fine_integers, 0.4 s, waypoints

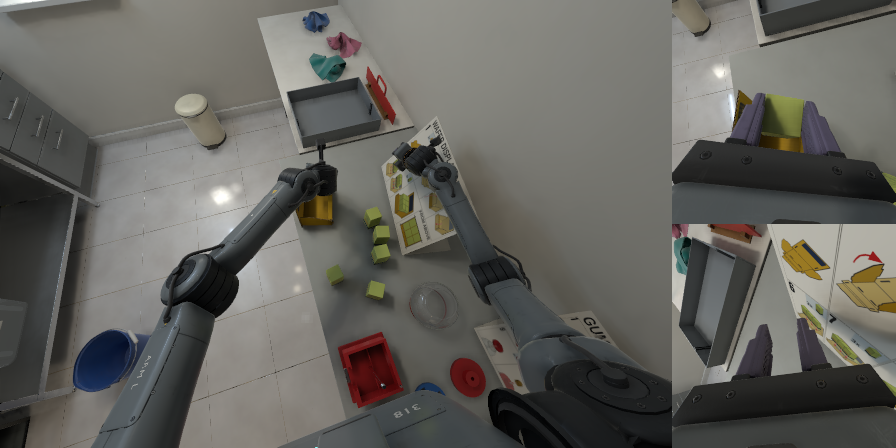R 688 -417 949, 68 -18 -71, -66 -56 -50, 32. L 690 -107 983, 69 -10 -71, -34 -92 -21, 45. Base. Camera 216 -18 1616, 38 -12 -92, -30 -95 0
68849,-41658,94919,-23738,13580,-10872,3220,69017,-10674,98297,-27812,6235,-11621,4498,0,0,0

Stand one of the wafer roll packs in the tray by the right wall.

68867,-41645,94929,-23738,13577,-10864,3220,69793,-10403,98592,-27642,5476,-11976,3532,-13,1,0
